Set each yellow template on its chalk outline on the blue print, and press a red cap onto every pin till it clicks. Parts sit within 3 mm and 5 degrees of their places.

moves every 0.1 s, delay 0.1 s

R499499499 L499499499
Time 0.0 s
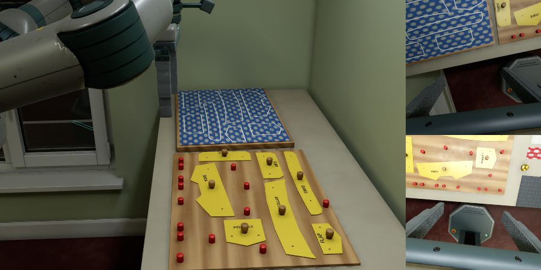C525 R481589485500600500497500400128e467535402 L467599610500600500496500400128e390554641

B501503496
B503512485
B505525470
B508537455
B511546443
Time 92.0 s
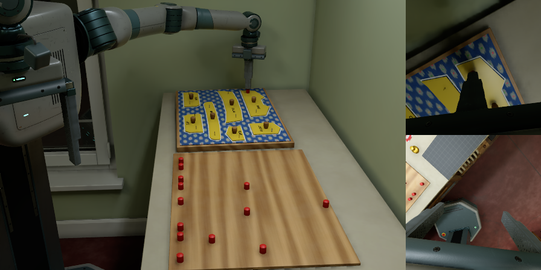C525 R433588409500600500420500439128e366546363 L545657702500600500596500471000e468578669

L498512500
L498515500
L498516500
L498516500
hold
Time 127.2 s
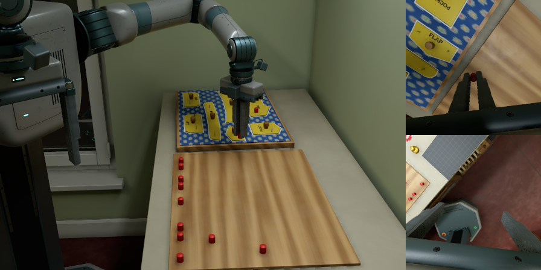C525 R433588409500600500420500440128e365546363 L527651578500600499574499433014e495565651

L499499589501482500500
L499499589501482500500e432530535
L498500588501481500500e438528527
L498501585501482500500e444525521
L498502581501482500500e453519515
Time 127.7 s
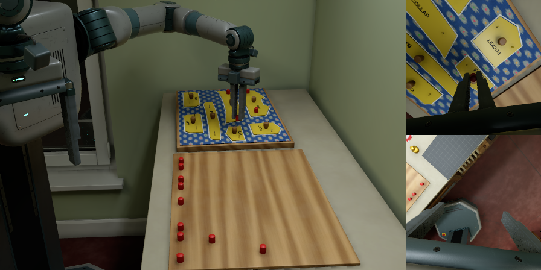C525 R433589409500600500420500440128e365546363 L528651612500600499588500453014e467577669

L499503571501485500500e463516510
L500505560501487500500
L500509542
L500511527501495500500
L499509514
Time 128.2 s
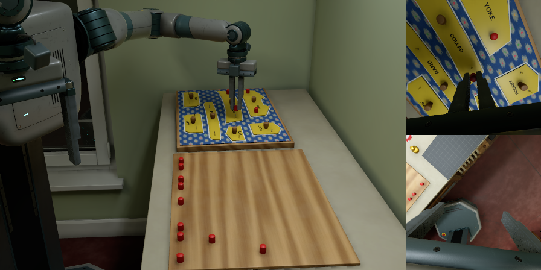C525 R433588409500600500420500440128e366546363 L528653637500600499595500469014e452583674

hold
hold
L499499500500500499500
hold
hold
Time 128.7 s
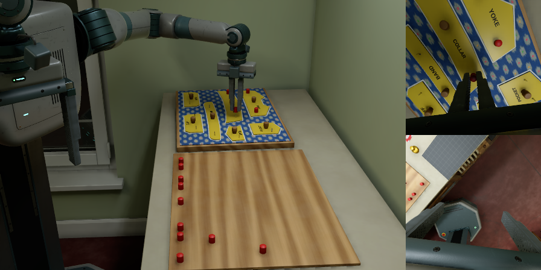C525 R433588409500600500420500439128e366546363 L528655639500600500596500471014e451583674

L500502499
L500505498
L499508498
L499509499
L499509499
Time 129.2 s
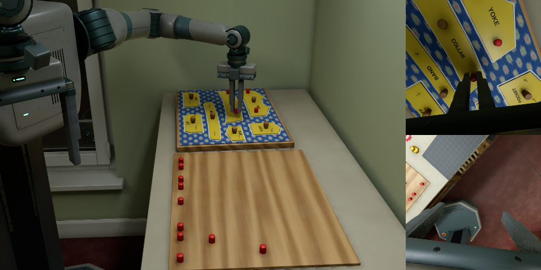C525 R433588409500600500420500439128e366546363 L529657639500600500596500471014e451583674

L499508500
L499506500
L499503500500500500510
L499500500500500500508
hold
